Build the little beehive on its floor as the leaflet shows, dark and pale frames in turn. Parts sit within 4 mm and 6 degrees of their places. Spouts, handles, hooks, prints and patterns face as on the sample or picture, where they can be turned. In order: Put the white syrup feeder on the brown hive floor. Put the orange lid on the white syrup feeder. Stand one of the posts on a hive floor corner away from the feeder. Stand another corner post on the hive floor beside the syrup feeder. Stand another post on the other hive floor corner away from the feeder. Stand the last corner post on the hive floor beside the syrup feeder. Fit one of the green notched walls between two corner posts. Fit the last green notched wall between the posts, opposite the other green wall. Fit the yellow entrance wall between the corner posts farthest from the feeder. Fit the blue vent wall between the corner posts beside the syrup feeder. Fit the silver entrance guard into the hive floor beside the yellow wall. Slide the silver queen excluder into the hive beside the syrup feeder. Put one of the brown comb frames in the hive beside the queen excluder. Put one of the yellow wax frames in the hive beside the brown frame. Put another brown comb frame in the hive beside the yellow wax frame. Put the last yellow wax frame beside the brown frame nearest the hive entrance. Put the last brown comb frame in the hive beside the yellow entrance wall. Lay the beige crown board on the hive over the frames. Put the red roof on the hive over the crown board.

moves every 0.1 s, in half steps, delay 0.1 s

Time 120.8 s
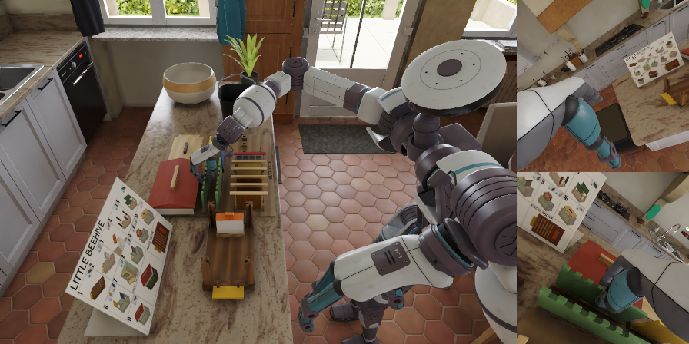C542 R445728505500600500400500498007t521543654i530569655m506571654e540658598 L536620314500600500599500513119t521514652i530370654m506370654e633649294

Rt501516495i500494497m500495498
Rt501515495i500492497m500495498
hold
R500498500
Ri499491497
hold
R500498500
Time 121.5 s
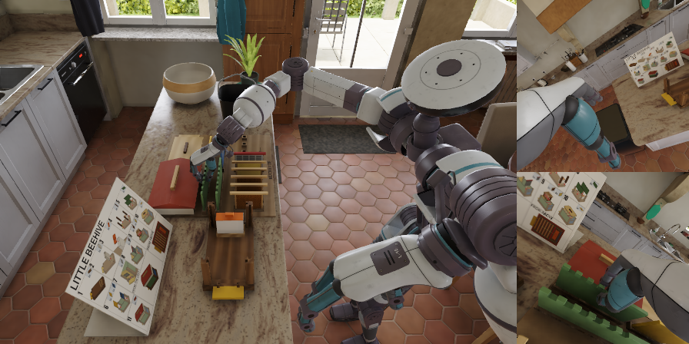C542 R445728505500600500400500498003t521546653i530569655m505570654e540658598 L536620314500600500599500513119t521514652i530370654m506370654e633649294

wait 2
R503488500
R503476500
R500464500
R500456500
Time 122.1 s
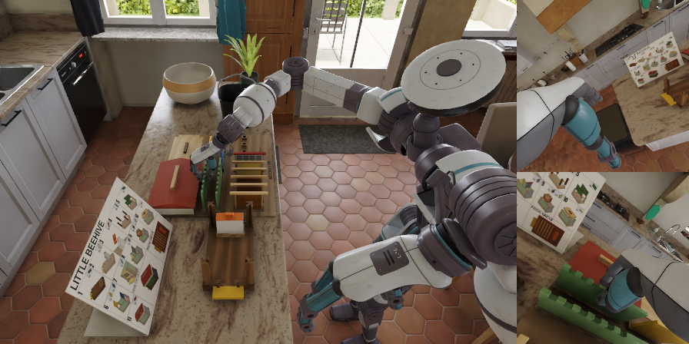C542 R445726505500600500400500498003t521546653i530569655m505570655e540657598 L536620314500600500599500513119t521514652i530370654m506370654e633649294

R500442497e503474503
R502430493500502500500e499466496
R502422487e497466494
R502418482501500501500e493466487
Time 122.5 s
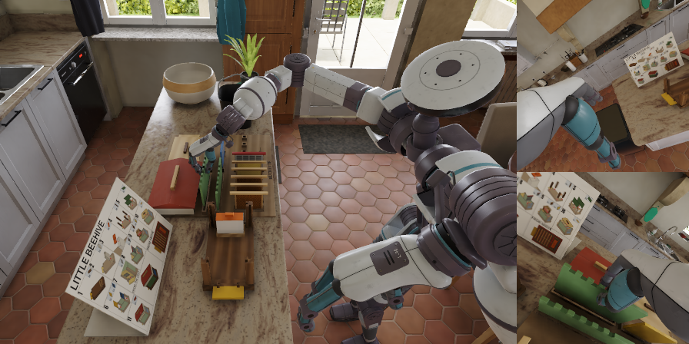C542 R445715504500600500400500499003t521546653i529570655m505570655e540653599 L536620314500600500599500513119t521514652i530370654m506370654e633650294

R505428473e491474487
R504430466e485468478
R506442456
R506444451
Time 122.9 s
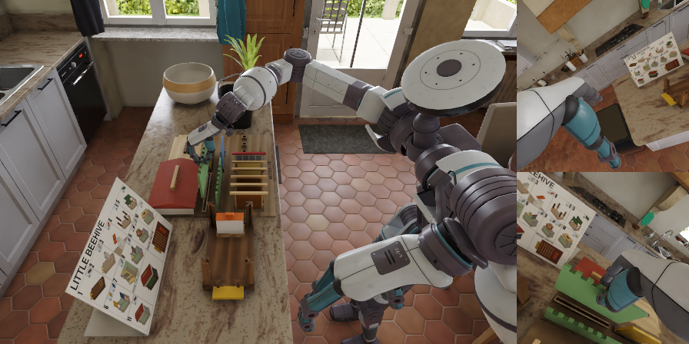C542 R446700499499600500400499499003t521546653i529570655m505570655e539646596 L536620314500600500599500513119t521514652i530370654m506370654e633650294

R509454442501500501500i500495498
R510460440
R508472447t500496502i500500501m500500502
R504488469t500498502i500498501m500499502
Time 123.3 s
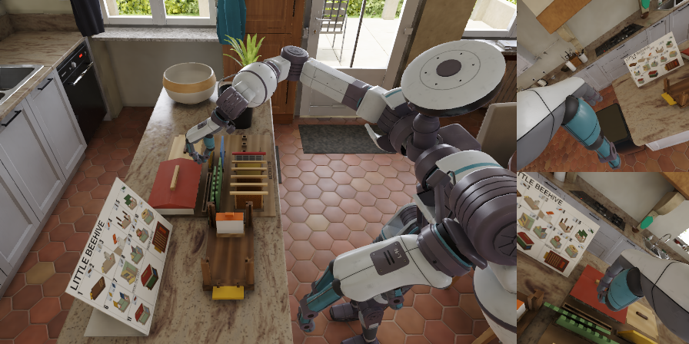C542 R448689488498600500400498499000t521553651i530566654m506565653e534641589 L536620314500600500599500513119t521514652i530370654m506370654e633650294

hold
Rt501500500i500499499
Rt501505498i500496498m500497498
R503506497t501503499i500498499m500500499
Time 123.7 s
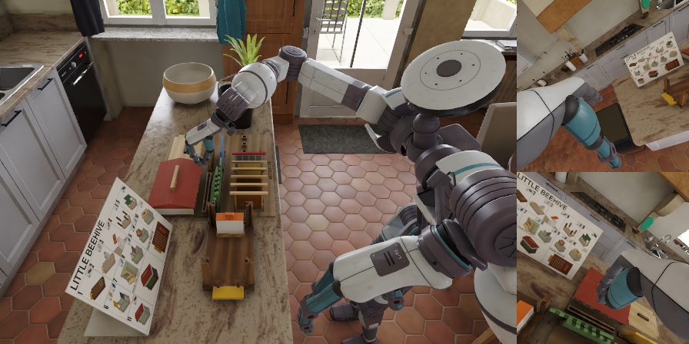C542 R449688484498600501400498499000t521549653i530566655m506565655e532641586 L536620314500600500599500513119t521514652i530370654m506370654e633650294

R507514490t500495500i500505500m500508500
R516532479t500488501i500512501m500515501
R524550470t500487501i500513501m500514501
R530562464i500509500
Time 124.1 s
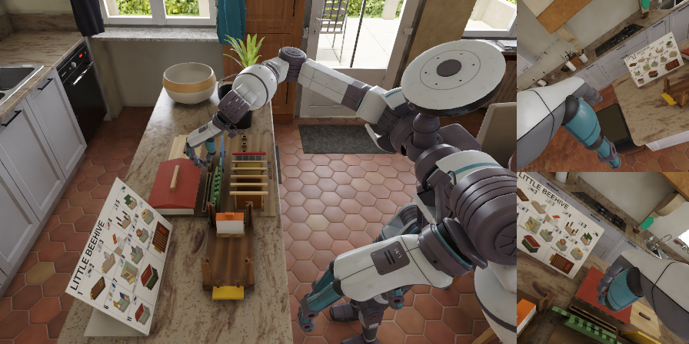C542 R451692482498600501400498499010t521543653i530573655m506574654e531643585 L536620314500600500599500513119t521514652i530370654m506370654e633650294

R530566464499498499500m500503500e488520487
R527564470i500501500
R521560475
R513560485499500499500
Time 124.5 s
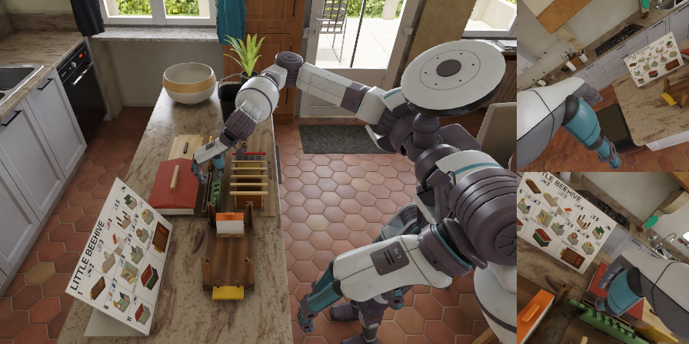C542 R457705475499600500400499498022t521537653i530579655m506579654e529648583 L536620314500600500599500513119t521514652i530370654m506370654e633650294

R507560490
R503554497e497520500
R501540499
R500520500
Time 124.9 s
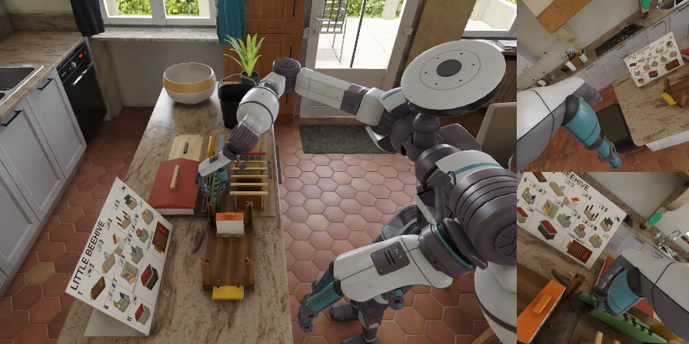C542 R458717473500600500400500498022t521537653i530579655m506579654e528652582 L536620314500600500599500513119t521514652i530370654m506370654e633650294

R501508499
hold
hold
R500510500
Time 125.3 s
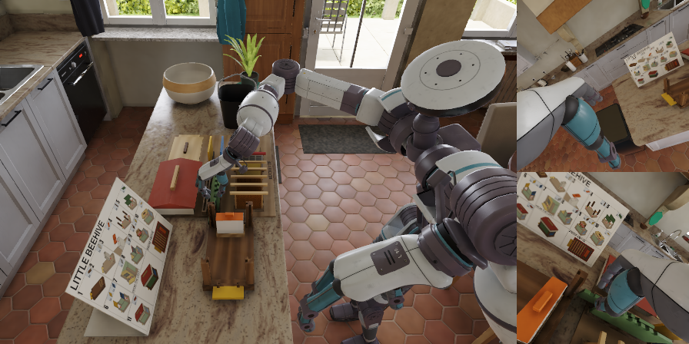C542 R458719473500600500400500498022t521537653i530579655m506579654e528653582 L536620314500600500599500513119t521514652i530370654m506370654e633650294

R500522500
R500532500
R497534500
R486528499 L500500500
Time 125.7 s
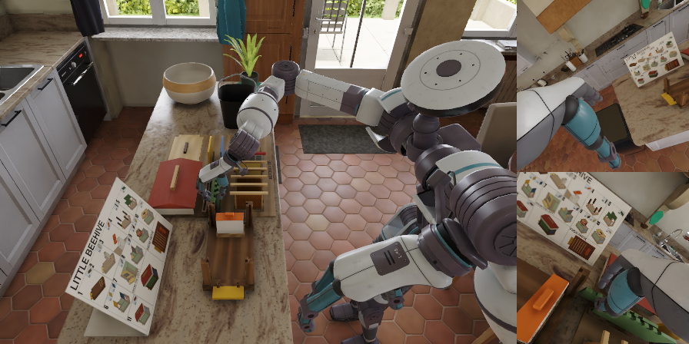C542 R458722473500600500400500498022t521537653i530579655m506579654e527655582 L536620314500600500599500513119t521514652i530370654m506370654e633650294

R475518499t500503500i500498500m500498500e493504490
R465506500t500502500i500499500m500499500e493496490
R463502504t501506499i500496499m500498500
R473500514t500502500i500498500
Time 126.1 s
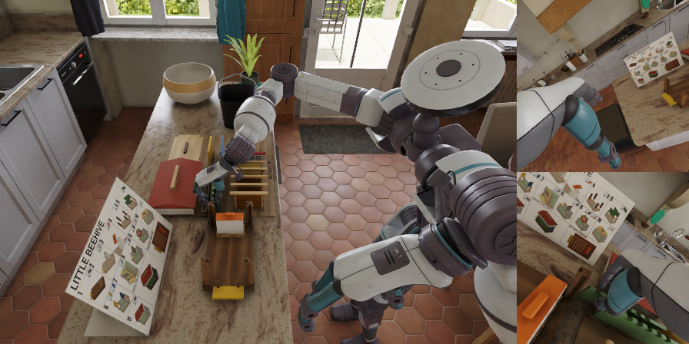C542 R454726473500600500400500498019t521538653i530578655m506578654e526656580 L536620314500600500599500513119t521514652i530370654m506370654e633650294

R482500525t500502500i500498500
R492500535t500506498i500496499m500498499
R497500541t500501500i500499500m500499500
R500500541t500498500m500499500
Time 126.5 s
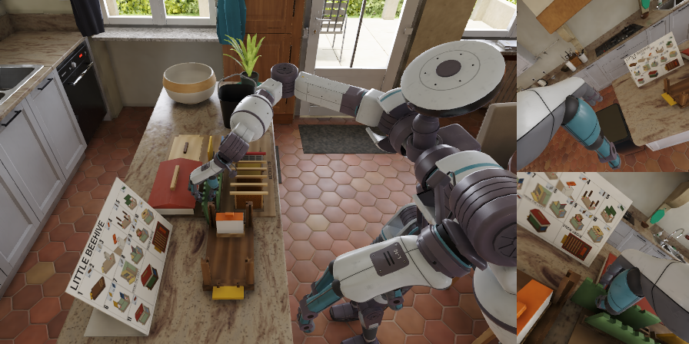C542 R449726477500600500400500498013t522542653i530575654m506577654e527657582 L536620314500600500599500513119t521514652i530370654m506370654e633650294

R500502538e520496528
R500502538
R499500537
R499502531
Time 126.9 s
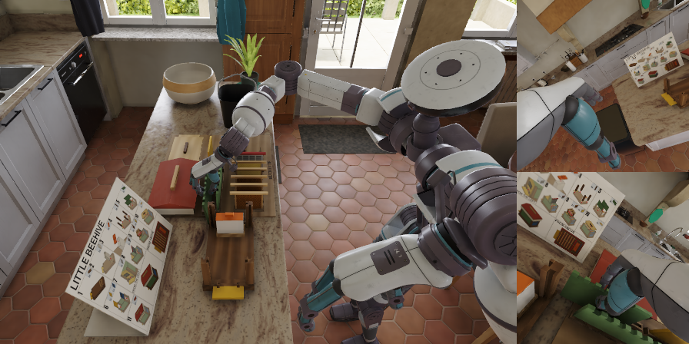C542 R449726486499600500400499498014t522541653i530575655m506576654e531657588 L536620314500600500599500513119t521514652i530370654m506370654e633649294

R499500523
R500500511
hold
hold
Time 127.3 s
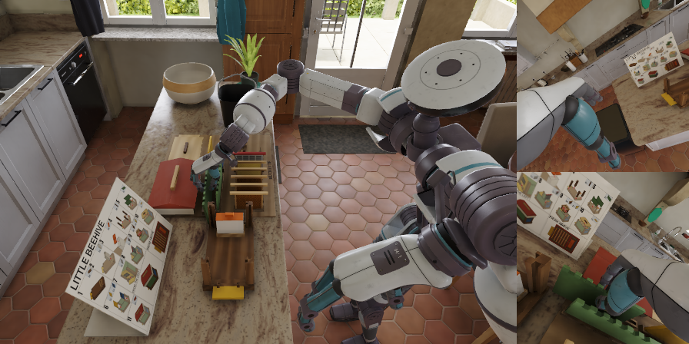C542 R449727491499600499400499498015t521540653i530575655m506576654e534657591 L536620314500600500599500513119t521514652i530370654m506370654e633650294

hold
hold
R503504503500498500500t500502500i500496500m500497500
R506508503500496500500t500504500i500495500m500496500
